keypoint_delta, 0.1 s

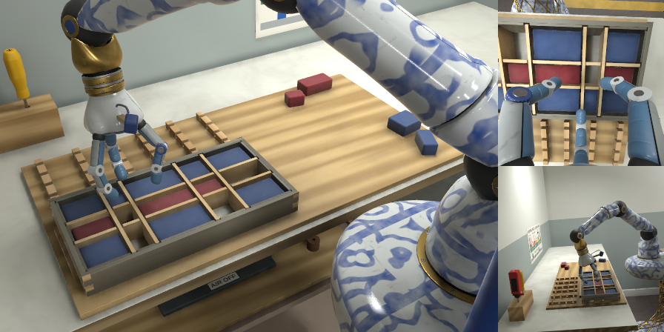R -192 531 666, 15 96 -24, -99 14 -6, 67, tips 0 -42 147, 36 21 147, -35 21 147. Base. Camera 1427, 0 60 80, 100 0 0

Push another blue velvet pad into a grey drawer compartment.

R542492521505501505491501503t500498500i504502500m497502500
